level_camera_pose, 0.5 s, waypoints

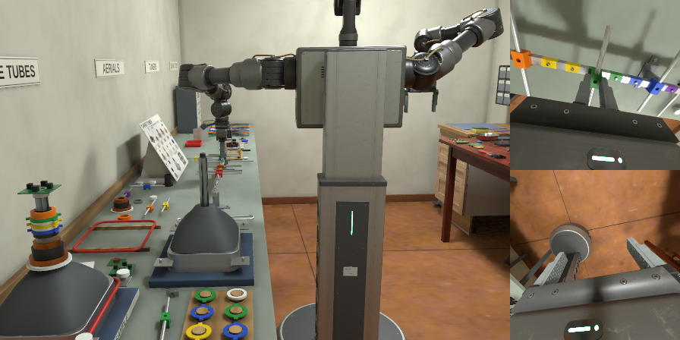R 700 204 1945, 1 100 0, 100 -1 5, 110. L -156 408 2059, 0 100 0, -2 0 100, 17. Base. Camera 516, 0 23 97, 100 2 0
R675551736501600500600499505110 L461602765500600500498500600017 B500500500

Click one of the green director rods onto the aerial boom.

L461607764500600500498500600000
